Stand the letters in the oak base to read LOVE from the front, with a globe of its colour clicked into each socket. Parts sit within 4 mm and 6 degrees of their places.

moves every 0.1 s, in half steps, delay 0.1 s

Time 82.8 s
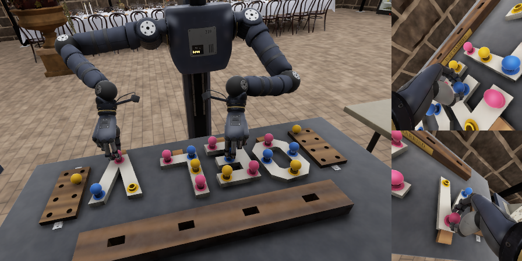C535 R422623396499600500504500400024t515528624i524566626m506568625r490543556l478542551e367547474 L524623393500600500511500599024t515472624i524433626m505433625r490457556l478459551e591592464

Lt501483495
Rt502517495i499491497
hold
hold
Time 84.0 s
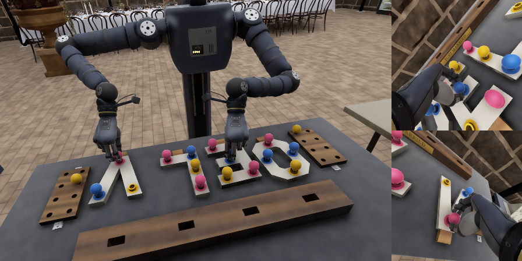C535 R422624395500600499504499400027t515525625i525566625m506568626r490543556l478542551e367548474 L524625393500600500511500599027t515474625i524432626m505432626r490457556l478459551e591593465

R499482501t500494500i500506500m500506500r500499502l500499501 L503468500500498500500t500506500i500494500m500494500r500501502l500500501
R497468497t500495500m500504500r500498504l501497503 L518452508r500500504l500500503
R492458494r500499503l500499504 L543448526500496500500i500498500m501498500r500501504l501501503
R481456485r500499507l500499503 L571460538500492500500r500503504l501502505
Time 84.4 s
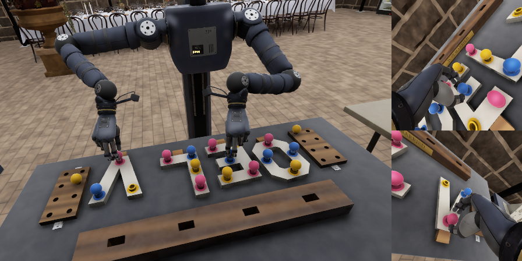C535 R422621395499600499504499400038t515521625i524572625m506574626r490542558l478541552e367546474 L525619394500600500510500599038t515479624i524426626m505426626r490458558l478459552e592591464

R467466473500502500500l500499506 L587480548500490500500r500502504l501501503
R454478461 L593496551501492499500r500502504l500500503e577490563
R448490455r500500502 L591502552501492499500r500500502l500500502e575484570
R445498455 L591500552500490500500r500500502
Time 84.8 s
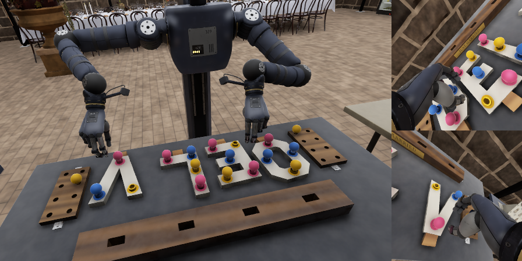C535 R415614390499600499504499400039t515520624i524573625m506574626r490541565l478539558e366543476 L543613403500600500504500600039t515480624i524426626m506426626r490460563l478460557e607589474

R445500455500502500500r500500501 L594500552500490500500r500500502
R445502455 L594502552501492499500r500500502l501500501
R448504455500502500500 L593502551501492499500
R452514460 L593500551500490500500
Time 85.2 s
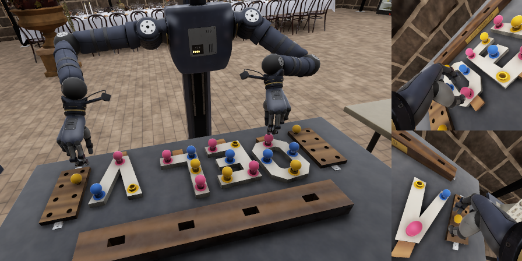C535 R403613380500600500503500400039t515520624i524573625m506574626r490541566l478539559e367545474 L564613415500600499497501600039t515480624i524426626m506426626r490460566l478460558e622584492

R460526469 L593500551501490501500l500501501
R473536479 L590506551501492501500
R485538489 L588514549500492500500
R493536495e503506489 L572528540501492499500
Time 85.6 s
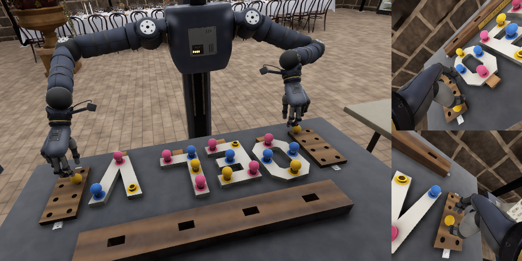C535 R394618373500600500502500400039t515520624i524573625m506574626r490541566l478539559e368550471 L582613424500600500491500600039t515480624i524426626m506426626r490460566l479461559e633572513

R499532499 L546548526
R500524497 L522556512500498500500
R500520500 L508548503
R499512501 L503534500
